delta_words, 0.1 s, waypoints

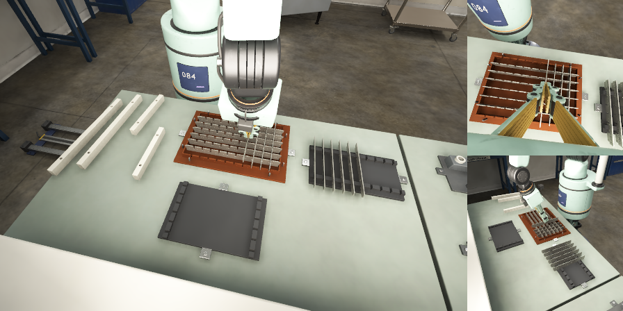R 60 510 484, 8 91 41, 98 0 -20, 1. Camera 581, 2 79 61, 100 -3 0

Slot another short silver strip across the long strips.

R down 4 tipaway 0 close 1
